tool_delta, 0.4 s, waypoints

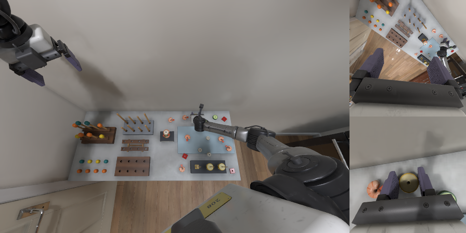R 160 896 360, 0 74 67, 100 0 0, 41. L -333 289 251, 0 100 0, 86 0 50, 94. Base. Head -30 69. Camera 926, 0 93 36, 100 0 0

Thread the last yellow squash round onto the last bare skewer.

R493498421500500500497 L500500500 B500500500
